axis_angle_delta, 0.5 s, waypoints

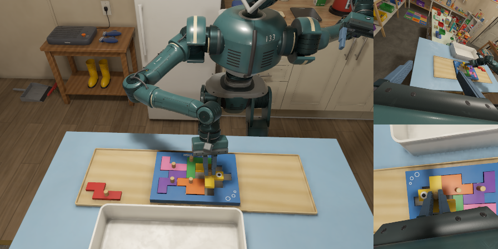R 523 -158 89, 34 5 -94, 13 -99 0, 13. L 237 330 385, 84 -23 -50, -17 -97 17, 110. Base. Camera 1092 -220 847, -72 -2 -69, -3 100 0

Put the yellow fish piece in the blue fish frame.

right position: 0.4 0.1 -2.1; rotation: 0.69 0.73 0.00 0.7; gripper: 0.0
base: 0.0 0.0 0.0
